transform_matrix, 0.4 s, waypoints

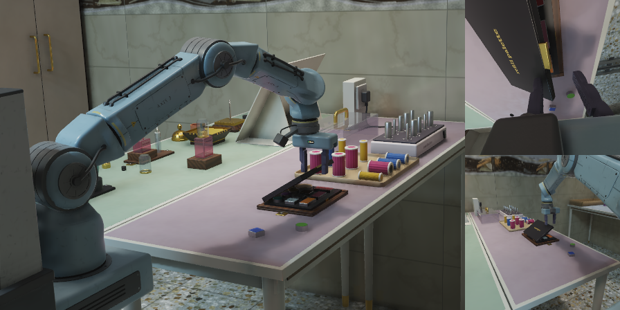R 721 -171 902, 0 0 -100, 0 -100 0, 44. Camera -925 -1009 1375, 82 52 -23, 53 -85 -5
matrix: 1.000 -0.002 -0.002 0.721 -0.002 -1.000 -0.005 -0.171 -0.002 0.005 -1.000 0.902; gripper: 0.044

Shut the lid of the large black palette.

matrix: 1.000 -0.004 0.003 0.721 -0.004 -1.000 0.000 -0.193 0.003 0.000 -1.000 0.858; gripper: 0.043
